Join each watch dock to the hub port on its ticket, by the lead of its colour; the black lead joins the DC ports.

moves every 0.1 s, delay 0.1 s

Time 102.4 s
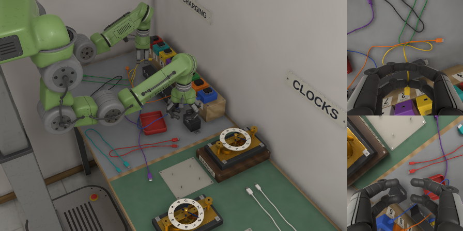C542 R507755530499600501401499510021t518482631i518518631m482518630r482482630e442711494 L463758635490599497475500597000t519504631i518496631m482498629r482513629e409711595

L514514517501481500500
L509513509501492499500
L504508502501498499500
L501502499
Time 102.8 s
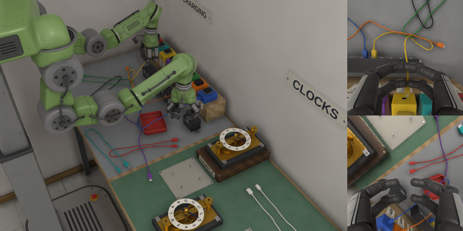C542 R507755530499600501401499510021t518482631i518518631m482518630r482482630e441711494 L469764641489599494452500588000t519504631i518496631m482498629r482513629e413712599

L499500499
hold
L499500499500500500500
hold
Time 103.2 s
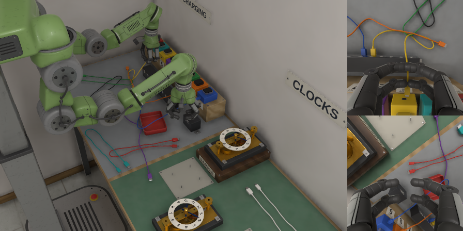C542 R507755530499600501401499510021t518482631i518518631m482518630r482482630e441711494 L469764641490599495452500588000t519504631i518496631m482498629r482513629e413712599

hold
hold
L499498499
hold
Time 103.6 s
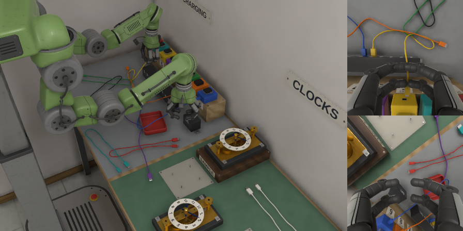C542 R507755530499600501401499510021t518482631i518518631m482518630r482482630e441711494 L469764641490599495452500588000t519504631i518496631m482498629r482513629e413712599

hold
hold
L503498499498500498500
L506498498496500496500
L505500499
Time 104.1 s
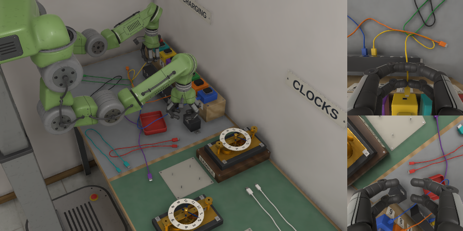C542 R507755530499600501401499510021t518482631i518518631m482518630r482482630e441711494 L470764641491599493452502588000t519504631i518496631m482498629r482513629e414712600

L503502500
L502502500
L502501500
L502501500
